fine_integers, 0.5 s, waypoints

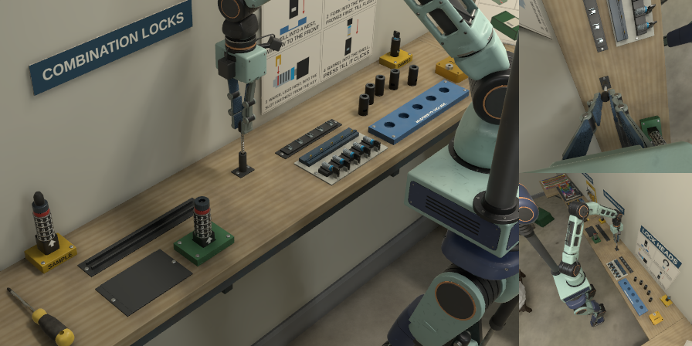R 502 209 135, -1 1 -100, -100 0 1, 17. Base. Camera -614 1270 1154, 57 -56 -60, -71 -71 0
50163,20940,13462,22166,-22244,-167,1744,0,0,0

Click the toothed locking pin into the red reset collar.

47333,25182,21462,22154,-22233,-179,881,2,-4,0
